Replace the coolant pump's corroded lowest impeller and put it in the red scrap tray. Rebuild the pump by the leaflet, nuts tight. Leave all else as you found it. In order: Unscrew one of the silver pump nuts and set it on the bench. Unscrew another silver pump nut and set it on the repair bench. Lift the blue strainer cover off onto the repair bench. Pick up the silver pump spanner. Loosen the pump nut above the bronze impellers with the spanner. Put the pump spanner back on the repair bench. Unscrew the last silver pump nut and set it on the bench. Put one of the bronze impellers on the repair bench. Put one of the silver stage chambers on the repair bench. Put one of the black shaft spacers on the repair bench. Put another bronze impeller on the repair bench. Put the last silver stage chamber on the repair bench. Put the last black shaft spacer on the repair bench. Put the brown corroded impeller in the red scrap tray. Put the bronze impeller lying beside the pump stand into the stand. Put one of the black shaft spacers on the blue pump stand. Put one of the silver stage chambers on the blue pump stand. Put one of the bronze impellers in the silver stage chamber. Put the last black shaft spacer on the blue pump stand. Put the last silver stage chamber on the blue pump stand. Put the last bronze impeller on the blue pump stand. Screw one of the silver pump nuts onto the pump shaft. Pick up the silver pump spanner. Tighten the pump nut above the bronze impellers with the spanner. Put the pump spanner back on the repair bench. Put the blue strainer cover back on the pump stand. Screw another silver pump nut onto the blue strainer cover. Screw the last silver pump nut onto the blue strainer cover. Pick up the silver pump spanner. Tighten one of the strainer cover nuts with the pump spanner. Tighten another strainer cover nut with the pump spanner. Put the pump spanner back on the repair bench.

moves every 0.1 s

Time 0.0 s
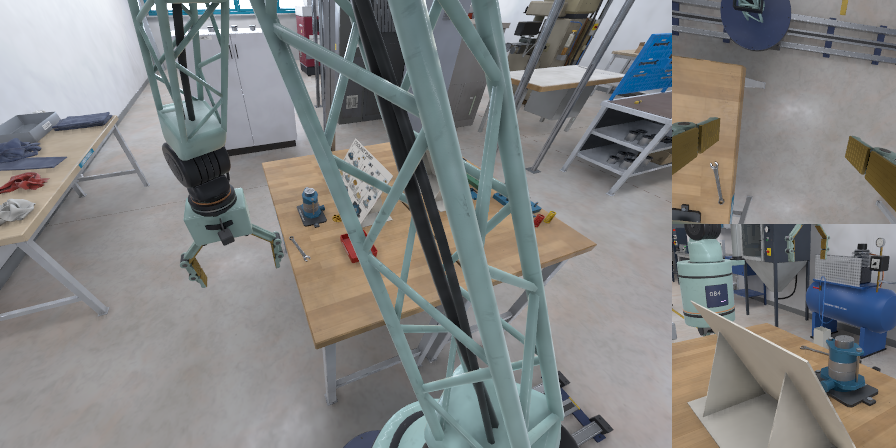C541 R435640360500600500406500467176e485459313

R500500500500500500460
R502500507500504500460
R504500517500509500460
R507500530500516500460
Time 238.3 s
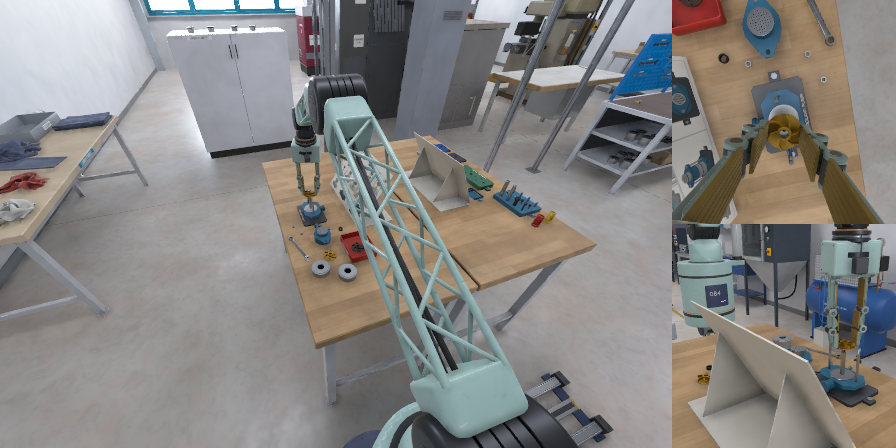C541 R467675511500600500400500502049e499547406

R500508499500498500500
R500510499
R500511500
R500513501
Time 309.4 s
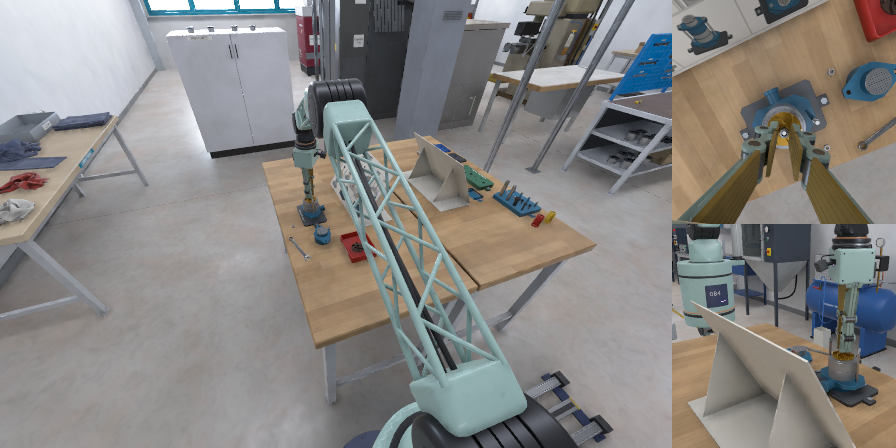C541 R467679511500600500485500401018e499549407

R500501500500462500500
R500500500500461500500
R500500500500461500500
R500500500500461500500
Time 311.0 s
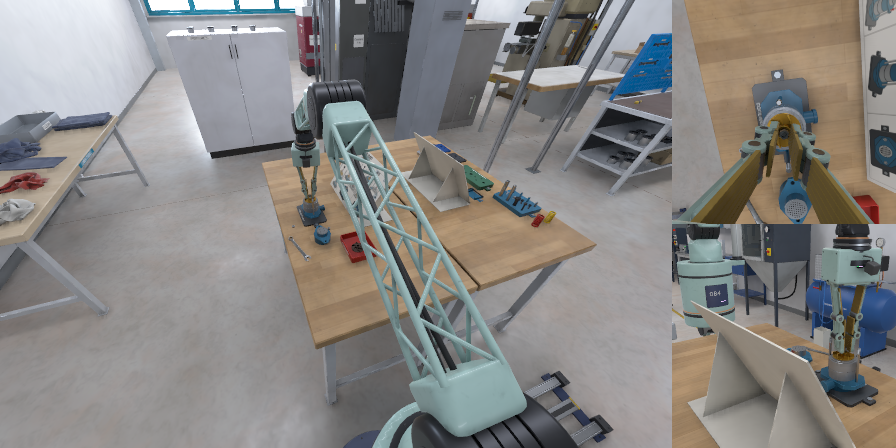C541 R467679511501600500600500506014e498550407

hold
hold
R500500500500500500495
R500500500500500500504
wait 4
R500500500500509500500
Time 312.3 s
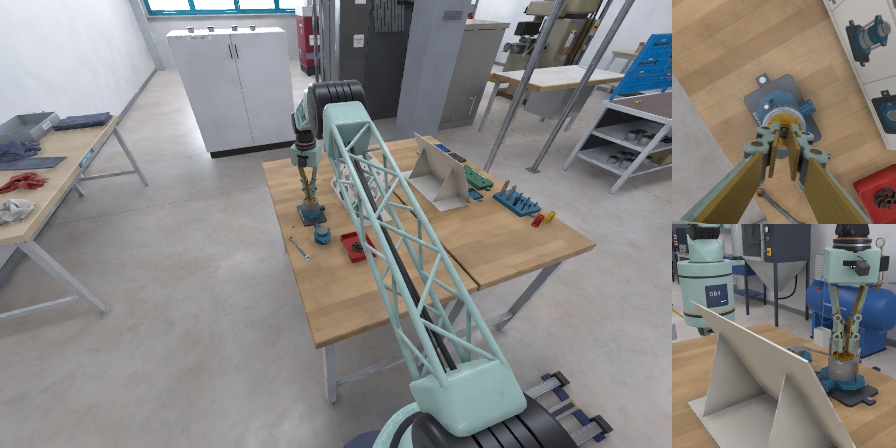C541 R467679511500600500594499465012e499550407

R500500500500539500500
R500500500500539500500
R500500500500539500500
R499500500500539500500
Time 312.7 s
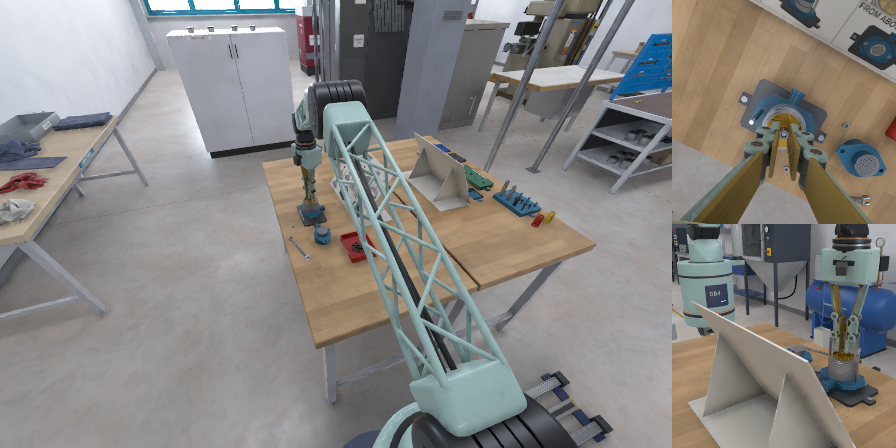C541 R467680511500600499557499418012e499550407

R499500500500539500500
R499500500501538500500
R499500500501538500500
R499500500500539500500
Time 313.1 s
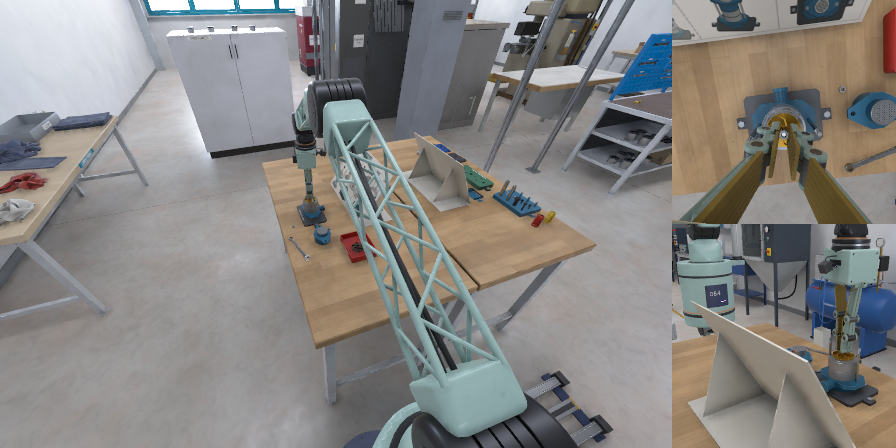C541 R467680511500600500501500400012e499549407

R499500501499539501500
R499500501500539501500
R499500501501539500500
R499500501500539500500
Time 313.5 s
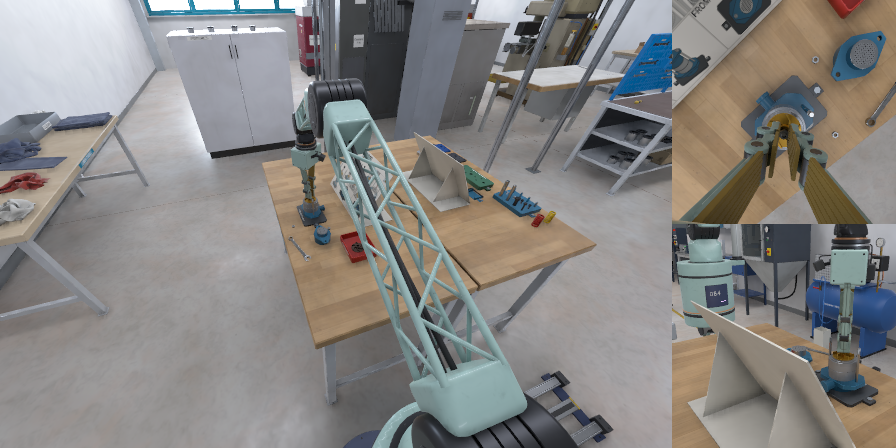C541 R467680511500600500443500418012e499549407

R499500501500538500500
R499500501500539500500
R499500501501539500500
R500500501501538501500
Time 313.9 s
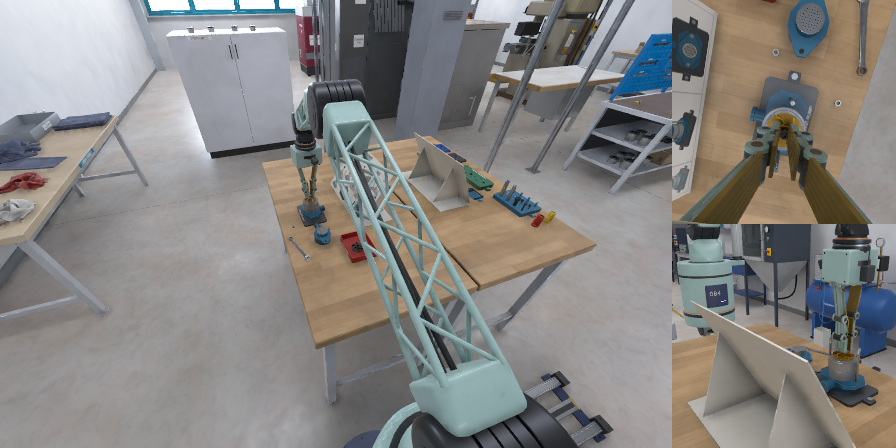C541 R467680511500600500407500464012e499549407

R500500501501538501500
R500500501500539500500
R499500501499539500500
R500500501500539500500
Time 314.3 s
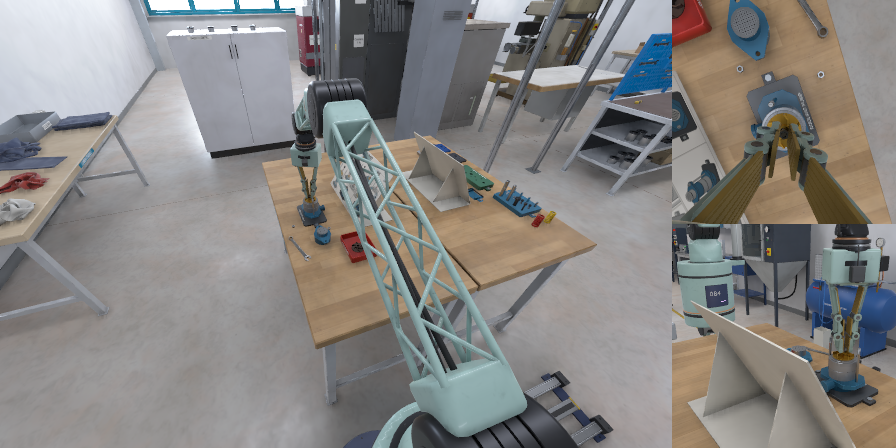C541 R467680511500600500401500516012e499549407

R500500501501539500500
R500500501501539500500
R500499501500539500500
R500499501500539500500
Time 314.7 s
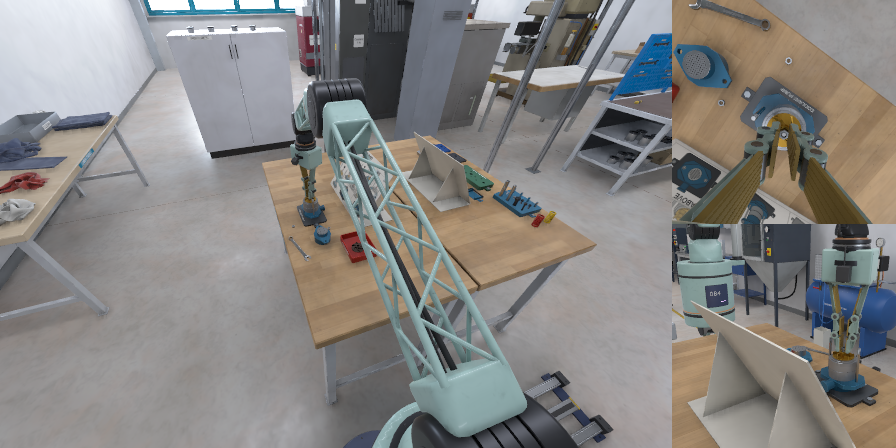C541 R467680511500600500428500569012e499549407

R500500501501538500500
R501500501501539500500
R501500501500539500500
R501500501500539500500
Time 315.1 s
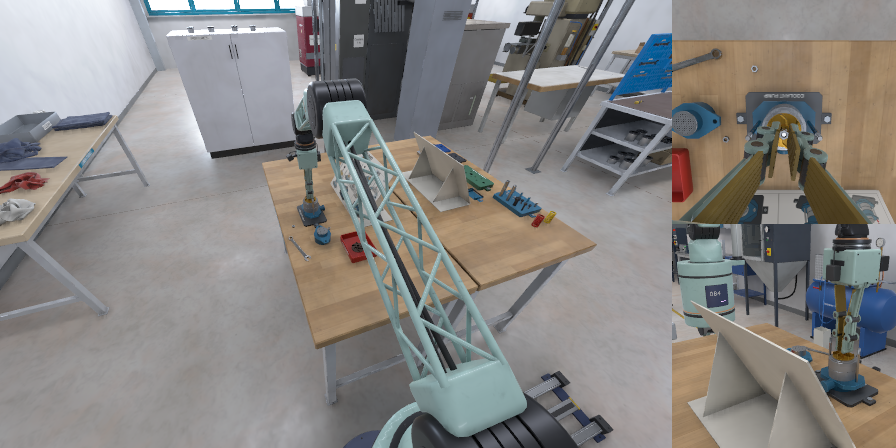C541 R467680511500600500487500599012e499549407

R500499501501539500500
R501499500501536500500
R501499500500527500500
R501499500500516500500
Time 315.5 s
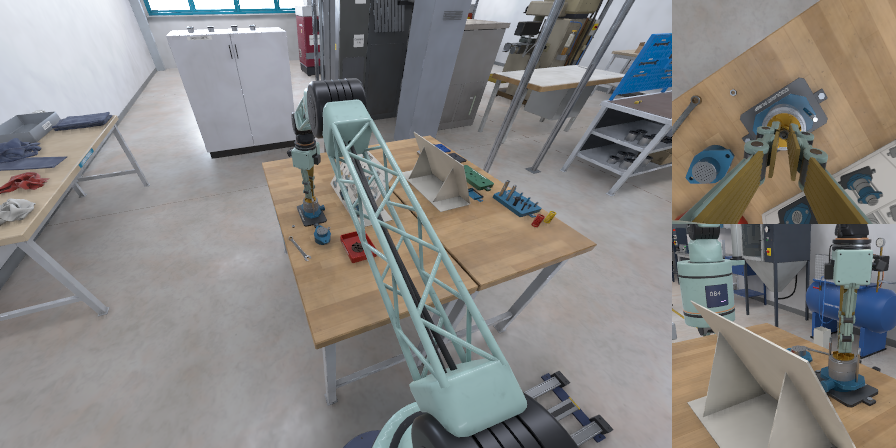C541 R467680511500600500539500592012e499549407

R501499500500507500500
R501499500500502500510
R501499500500500500505
hold
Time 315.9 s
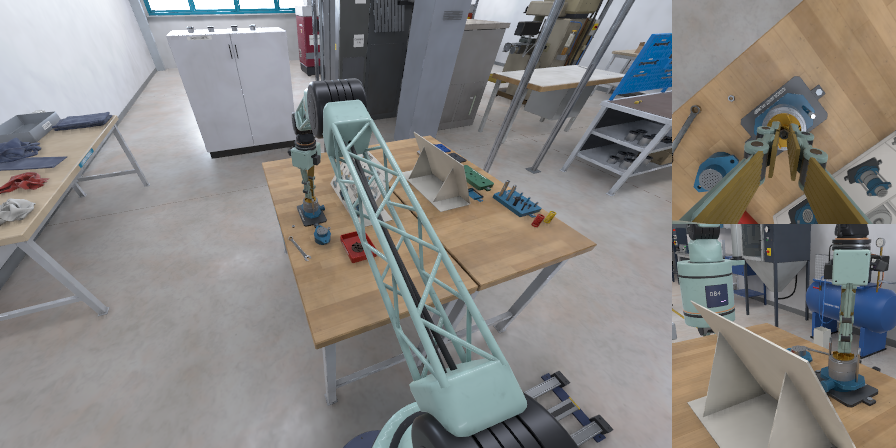C541 R467680511500600500545500589015e499549407

hold
hold
hold
hold
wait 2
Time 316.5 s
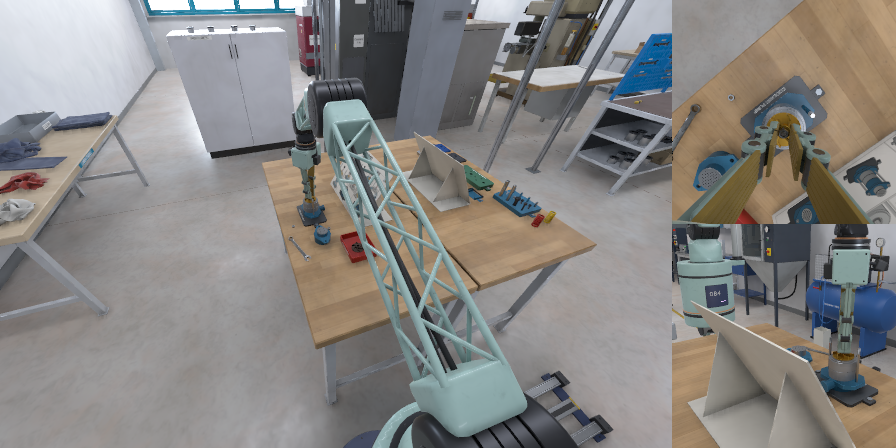C541 R467680511500600500545500589018e499549407

R500500500500491500500
R500500500500481500500
R500500500500471500500
R500500500500463500500
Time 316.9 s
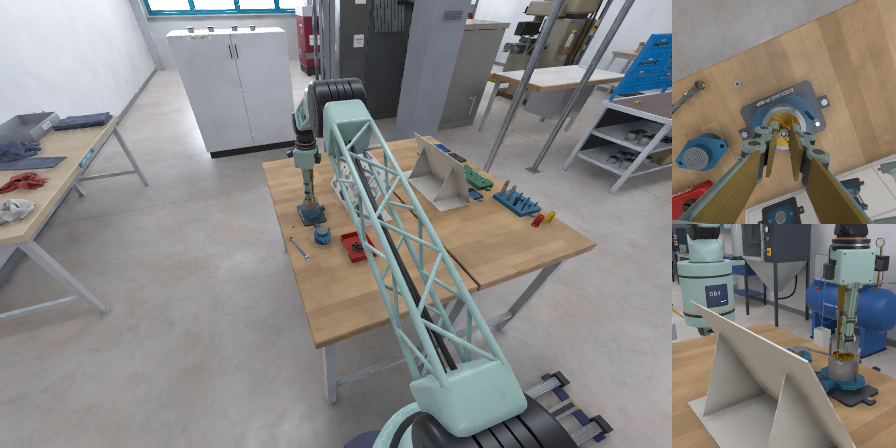C541 R467680511500600500512500599018e499549407

R500500500500461500500
R500500500500461500500
R500500500500461500500
R500500500500461500500
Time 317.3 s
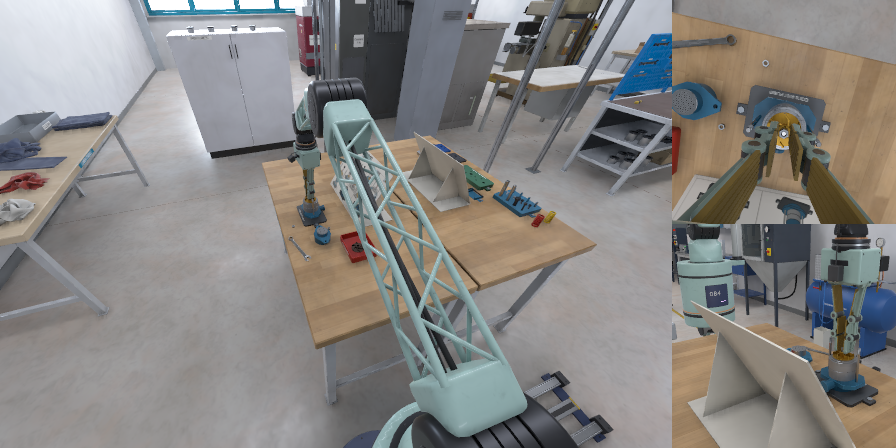C541 R467680511500600500453500588018e499549407

R500500500500461500500
R500500500500461500500
R500500500500462500500
R500500500500462500500
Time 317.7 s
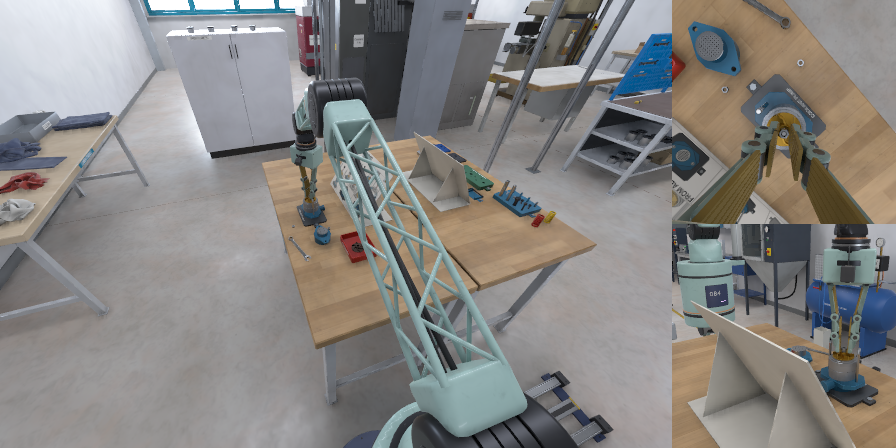C541 R467680511500600500411500546018e499549407

R500500500500461500500
R500500500500461500500
R500500500500461500500
R500500500500461500500
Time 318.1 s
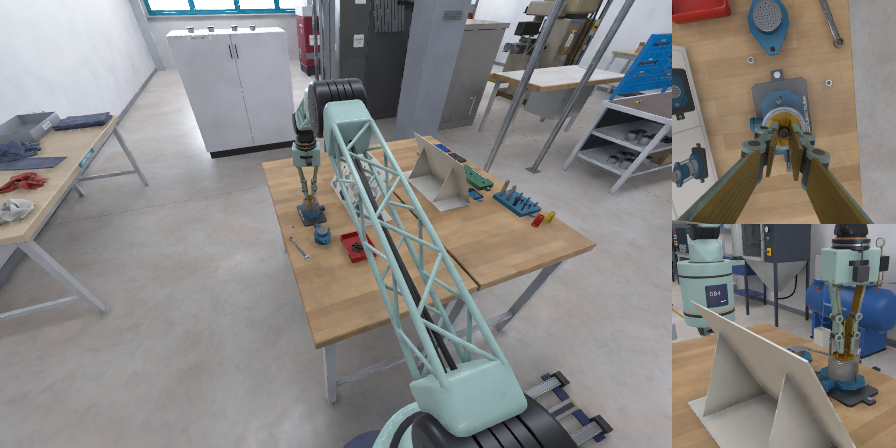C541 R467679511500600500401500487018e499549407

R500501500500461500500
R500501500500462500500
R500500500500462500500
R500500500500461500500
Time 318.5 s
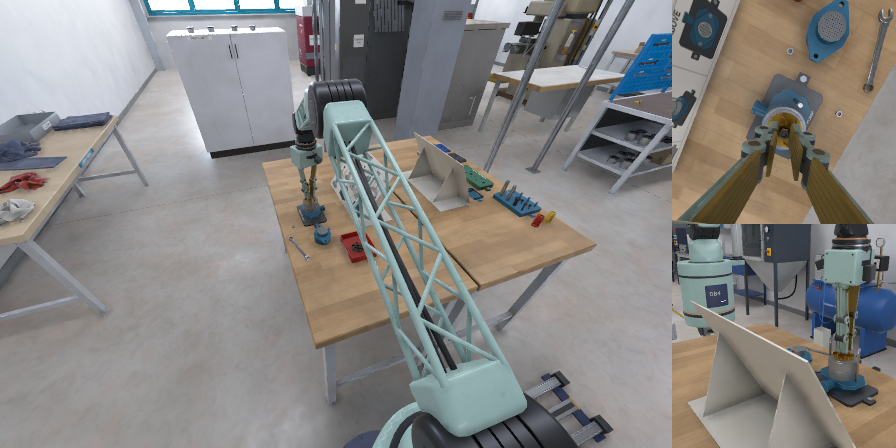C541 R467680511500600500425499434018e499549407

R500500500500461500500
R500500500500461500500
R500500500501461500500
R500500500501462500500
